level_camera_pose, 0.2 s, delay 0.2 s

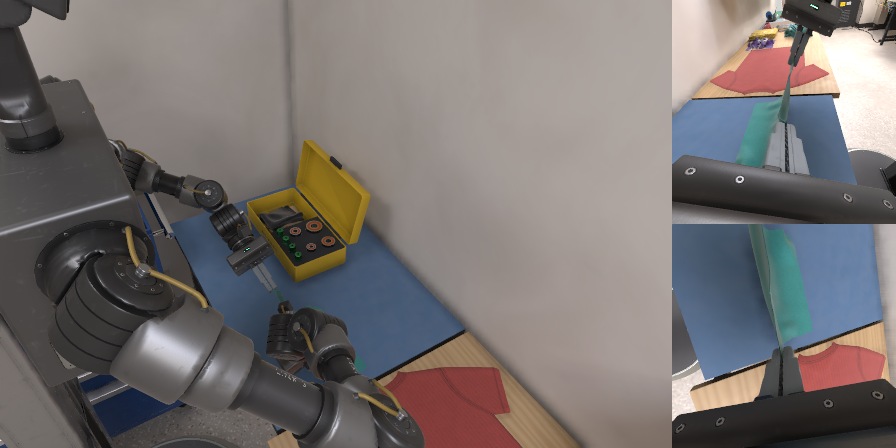R -17 927 630, 25 88 39, 78 -43 46, 2. L -136 915 828, 58 42 -69, -81 32 -49, 1. Base. Camera 1072, 2 65 76, 100 -3 0
R496732407525588539578457546002 L466729457558542431419532451001 B500500500

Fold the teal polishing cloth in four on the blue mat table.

R490738404521590537579462548000 L460735453554547430416522450000
